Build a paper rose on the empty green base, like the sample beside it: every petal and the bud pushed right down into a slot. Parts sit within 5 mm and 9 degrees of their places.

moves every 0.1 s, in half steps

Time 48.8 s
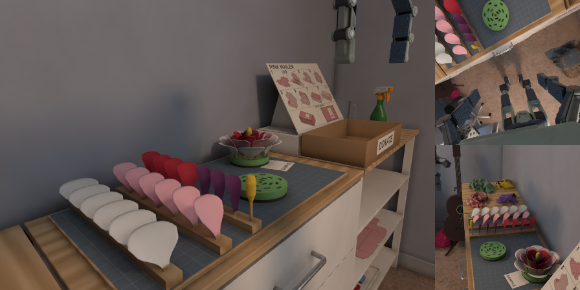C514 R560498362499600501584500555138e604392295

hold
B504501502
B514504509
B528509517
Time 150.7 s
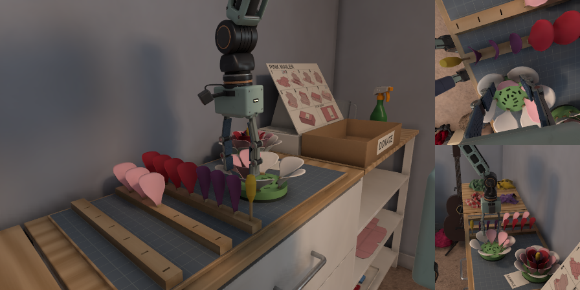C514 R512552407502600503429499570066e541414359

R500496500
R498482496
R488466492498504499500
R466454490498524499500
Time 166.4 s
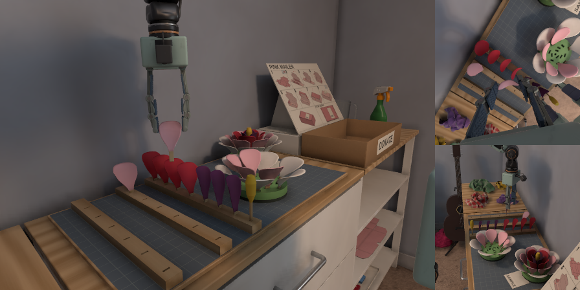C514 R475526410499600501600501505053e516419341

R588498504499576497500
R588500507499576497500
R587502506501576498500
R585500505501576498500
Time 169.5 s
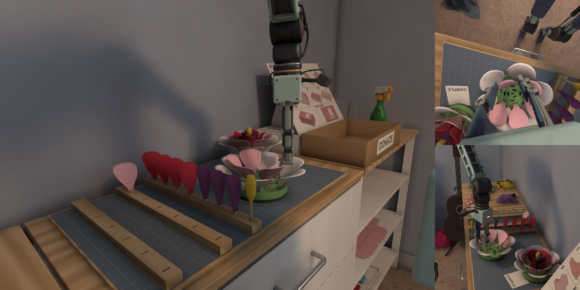C514 R542548415503600500475501403053e520422351

R506520499502500508500
R509524501503500514500
R508516498502500511500
hold
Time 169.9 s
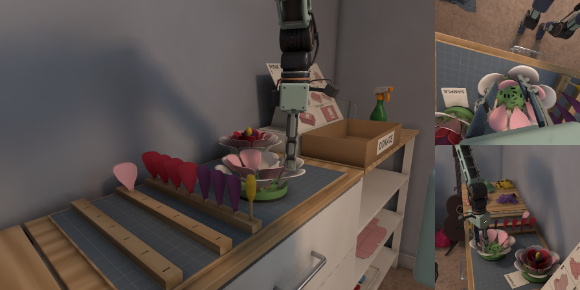C514 R543552415496600501475500403053e525421355

R498500499
R498500499500500500497
R500500500500500500512
hold
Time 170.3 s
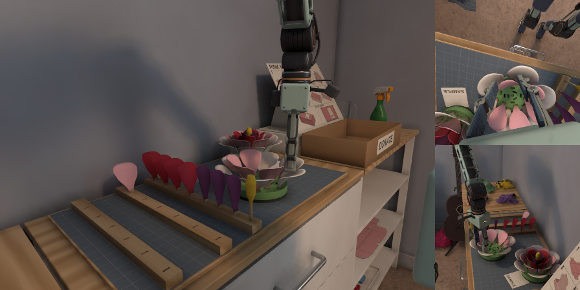C514 R543552415496600502475501403054e525421355

hold
R499500502
R500498500
R506482499e499494490
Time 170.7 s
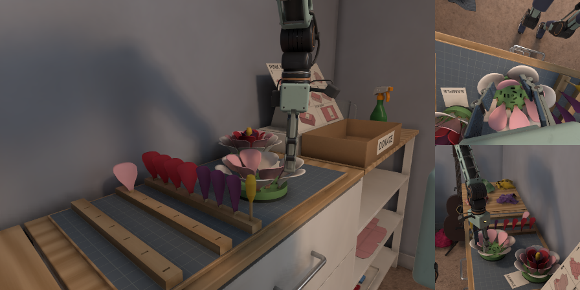C514 R543552415496600502475501403066e525421355

R504462498499496502500
R472452499498478499500
R438454500499458494500
R409470501500444493500
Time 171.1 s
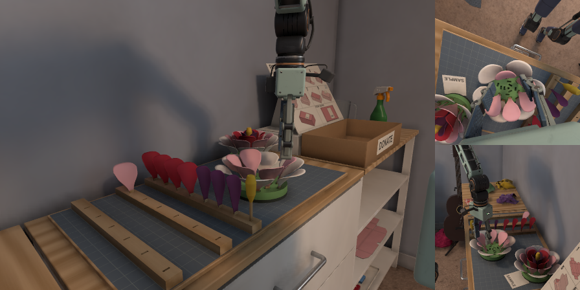C514 R537543415497600501490500400066e524417349

R396486502500434493500
R395496504500426493500
R402500504503426492500
R408500503504424493500
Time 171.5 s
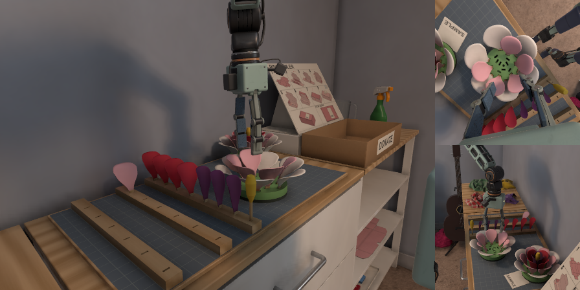C514 R515541415503600501543500410066e518419344

R411500502503424495500
R411500502505424496500
R411502502507422497500
R410500504508420498500e483510489
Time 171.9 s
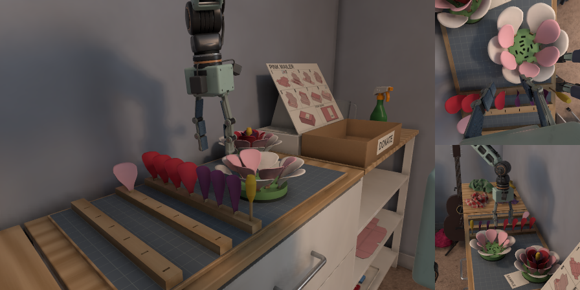C514 R498541415505600507582500442066e514421342

R411500505508424498500e485510493
R408500503508422498500e491508499
R408500503509422501500e497508505
R405500503508424503500e498512511
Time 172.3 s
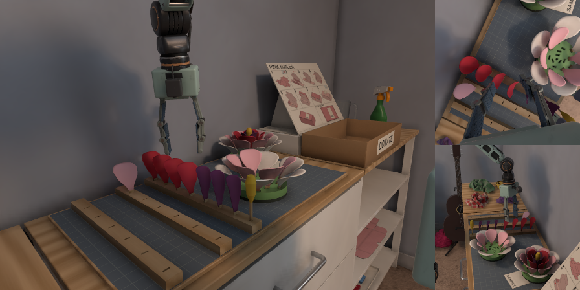C514 R476541416500599516600499504066e512424341

R398500503507424504500e496516517
R396502502507428504500
R396504502507434504500
R404504502504446505500
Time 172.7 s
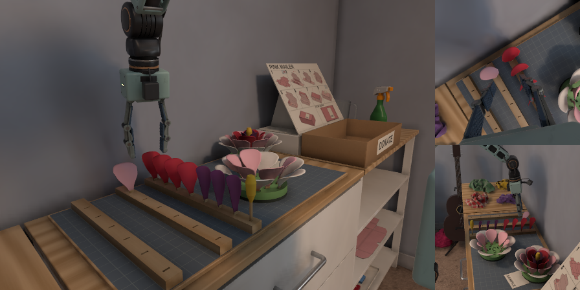C514 R456541416490598518587500550066e510429345

R420506503504458505500
R450510501502476504500
R476512501501490503500
hold
